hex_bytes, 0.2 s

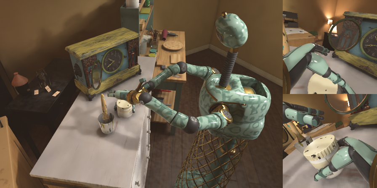R -91 731 761, -23 34 -91, -97 0 24, 81, tips 13 -11 103, 18 89 104, 3 90 105. L -111 631 781, -17 54 82, 99 8 15, 81, tips 13 10 103, 18 -89 104, 3 -90 105. Camera 760, 0 64 77, 100 0 0

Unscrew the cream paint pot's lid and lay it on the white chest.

8027FA80680080080000080080080080080080080080080074F8CE7806DD7128A9000800800800800800800800800800
